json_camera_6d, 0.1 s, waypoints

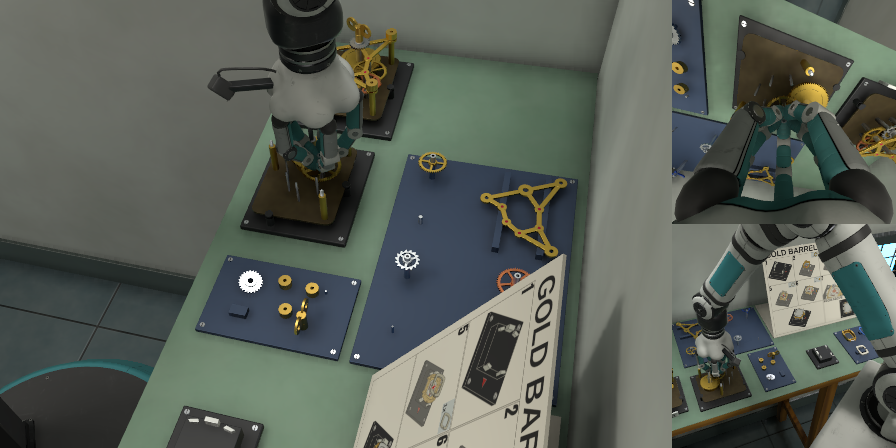R -19 -83 899, 6 62 78, 78 -52 35, 3, tips 0 -10 146, 9 -3 145, 6 8 146, -6 7 145, -9 -3 146. Base. Camera 711, -6 -62 -78
{"arm": {"position": [-0.019, -0.083, 0.899], "rotation": [-0.629, -0.584, 0.514, 0.775, -0.524, 0.353], "gripper": 0.003, "thumb": [0.000, -0.010, 0.146], "index": [0.009, -0.003, 0.145], "middle": [0.006, 0.008, 0.146], "ring": [-0.006, 0.007, 0.145], "little": [-0.009, -0.003, 0.146]}, "base": [0.000, 0.000, 0.000]}

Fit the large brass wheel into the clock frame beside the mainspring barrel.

{"arm": {"position": [-0.020, -0.081, 0.900], "rotation": [-0.622, -0.588, 0.517, 0.780, -0.519, 0.349], "gripper": 0.000, "thumb": [0.000, -0.009, 0.145], "index": [0.008, -0.002, 0.144], "middle": [0.005, 0.006, 0.145], "ring": [-0.005, 0.006, 0.144], "little": [-0.007, -0.002, 0.145]}, "base": [0.000, 0.000, 0.000]}
